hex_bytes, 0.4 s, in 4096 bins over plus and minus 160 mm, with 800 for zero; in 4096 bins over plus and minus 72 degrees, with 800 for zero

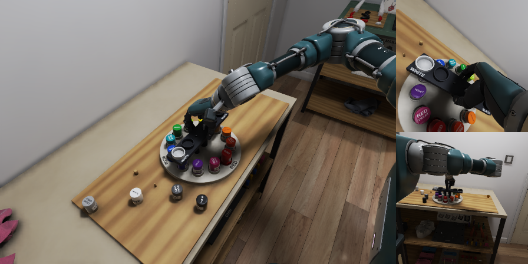R 1 508 512, -1 100 0, -82 0 57, 48, tips 15 15 124, 24 78 125, 6 79 125, -10 43 56, -22 42 51. Base. Camera 609, -1 71 71, 100 1 0

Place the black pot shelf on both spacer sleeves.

8058008028067F480078E7E768785A80F8CC8268078CA82B800800800800800800800800800
